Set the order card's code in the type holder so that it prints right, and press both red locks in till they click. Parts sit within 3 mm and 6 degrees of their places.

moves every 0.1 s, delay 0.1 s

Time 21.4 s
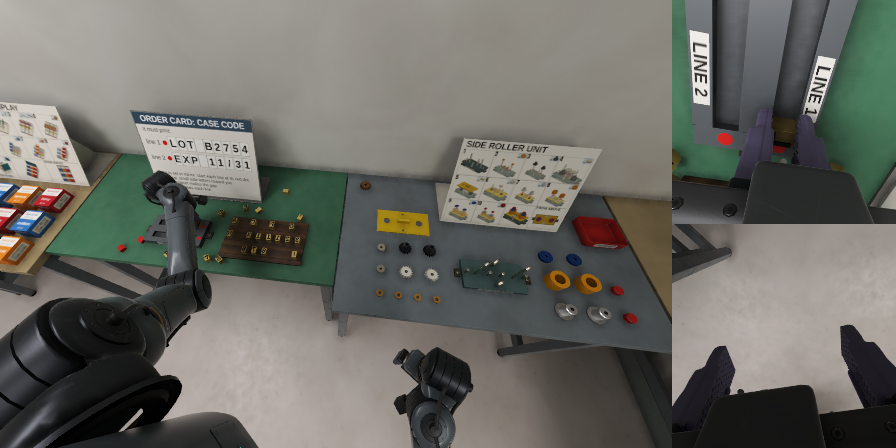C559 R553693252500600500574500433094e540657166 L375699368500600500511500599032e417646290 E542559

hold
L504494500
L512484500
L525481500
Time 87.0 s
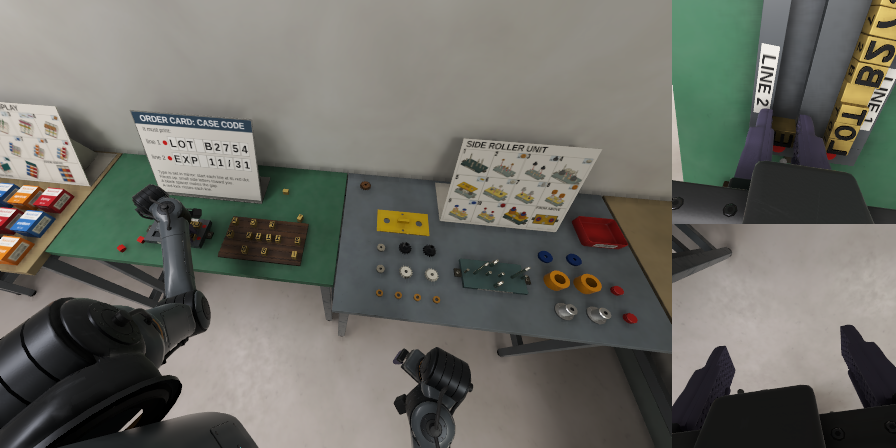C559 R553693252500600500574500433094e540657166 L374699356500600500511500599021e417650279 E542559

hold
hold
hold
L500501500500500500516
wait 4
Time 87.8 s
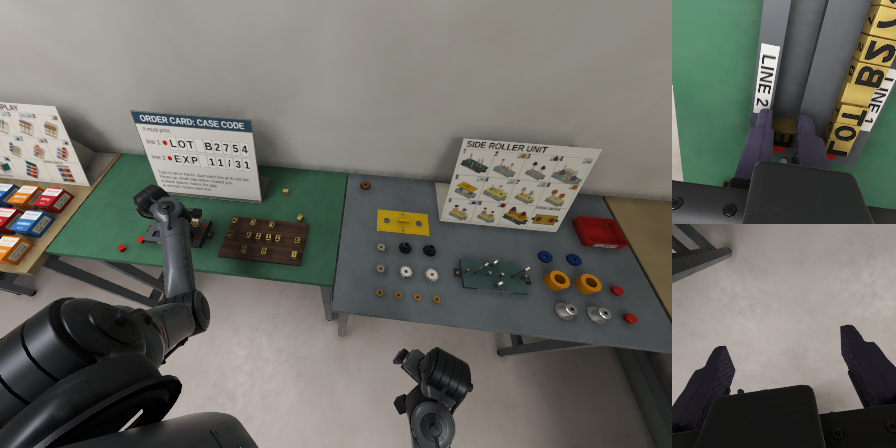C559 R553693252500600500574500433094e540657166 L374699356500600500511500599031e417650279 E542559

hold
L505494501
L514483501
L528481501
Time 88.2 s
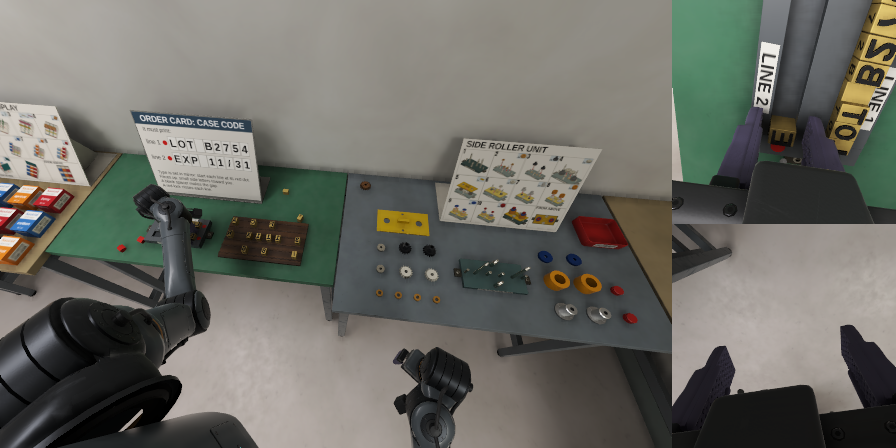C559 R553693252500600500574500433094e540657166 L376697356500600500511500599037e417651278 E542559

L544488501500499500500
L557496501
L563500502
L563502502500499499500
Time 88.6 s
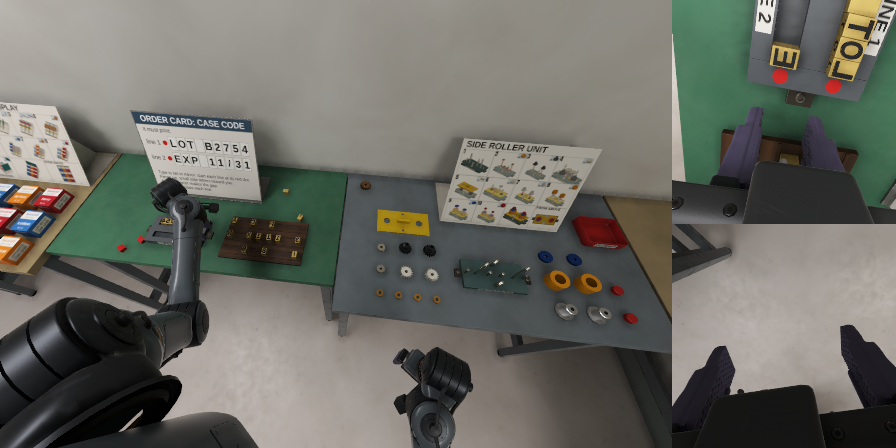C559 R554693252500600500574500433094e540657166 L396692356500600500511500599037e419653273 E542559

L561501502
L550500502
L534500502
L518500501
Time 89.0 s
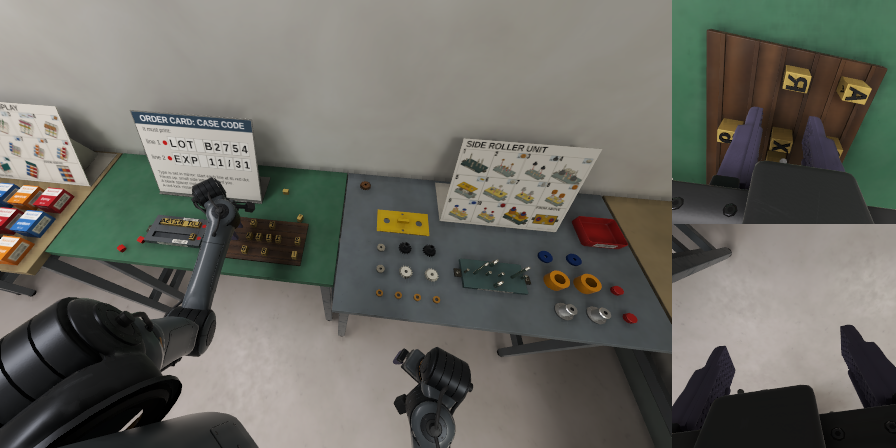C559 R554692252500600500574500433094e540657166 L420693357500600500510500600037e422654272 E542559

L507500500
hold
hold
hold
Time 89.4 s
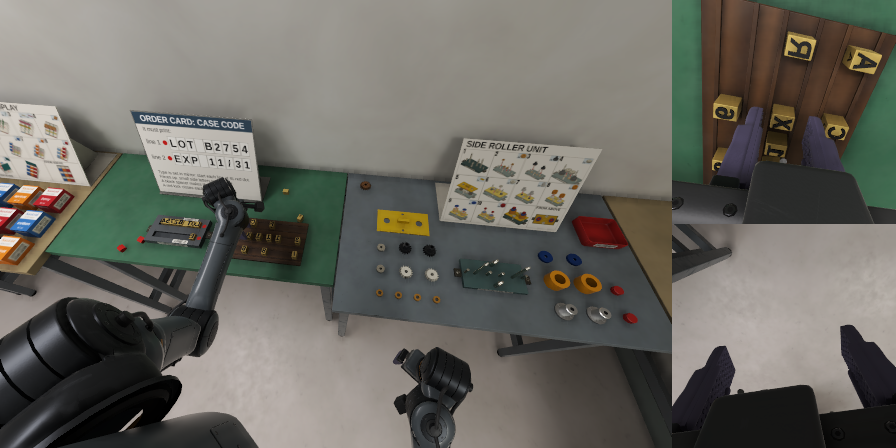C559 R553693252500600500574500433094e540657166 L423693357500600500510500600037e422654272 E542559

L500505500500499500500
L500510500
L500512500
L500512501
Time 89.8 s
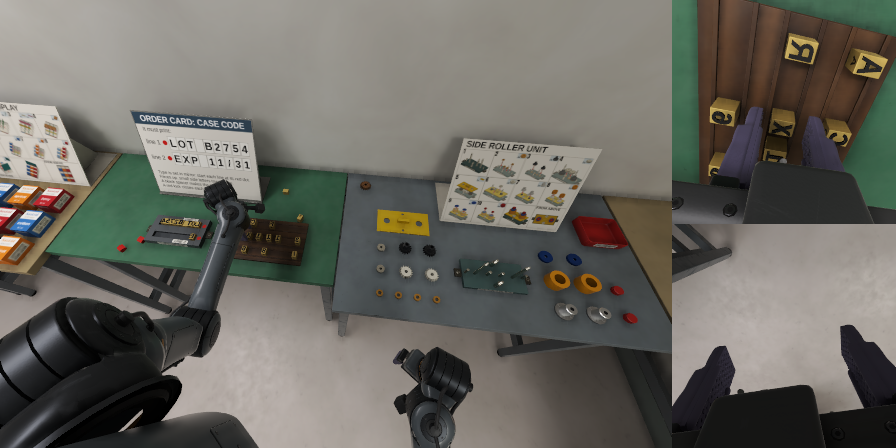C559 R553693252500600500574500433094e540657166 L423696357500600500509500600037e424654272 E542559

L500509501
L500505500500500500463
L499502500
hold
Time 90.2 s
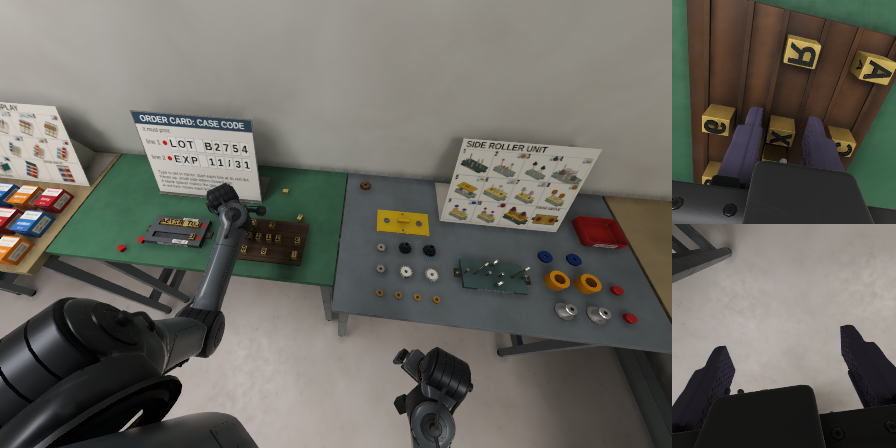C559 R553693252500600500574500433094e540657166 L423699358500600500509500600037e426654272 E542559

hold
hold
hold
L499499500
